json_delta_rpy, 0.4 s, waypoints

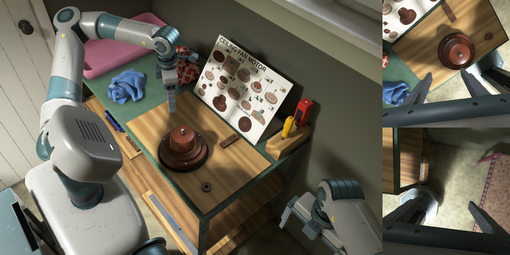R 448 -336 245, 0 0 -100, 0 -100 0, 128. L 476 304 252, 0 0 -100, -47 -88 0, 80. Base. Camera 27 -390 1075, 40 51 -76, 79 -62 0

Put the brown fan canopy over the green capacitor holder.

{"done": true}
